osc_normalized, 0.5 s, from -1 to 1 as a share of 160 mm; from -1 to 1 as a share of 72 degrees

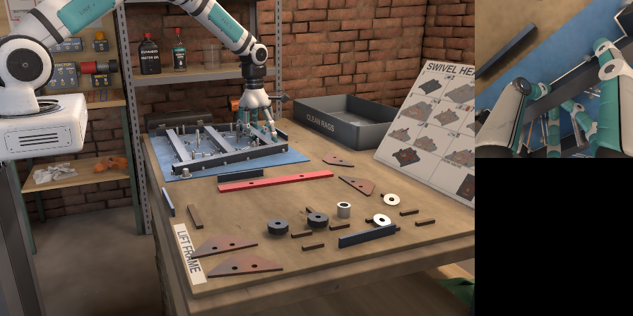R 666 193 37, 0 -1 -100, -100 1 0, 21, tips 0 -20 146, 89 -29 145, 10 14 145, -10 14 145, -88 -29 145. Base. Camera 245 -982 394, 27 90 -33, 95 -30 -4

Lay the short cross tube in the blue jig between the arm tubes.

[0.005, -0.001, -0.007, -0.001, 0.001, 0.007, 0.70, 0.000, -0.188, 0.126, 0.000, 0.000, 0.000, -0.026, 0.147, 0.057, 0.027, 0.152, 0.067, 0.000, 0.000, 0.000, 0.000, 0.000, 0.000]
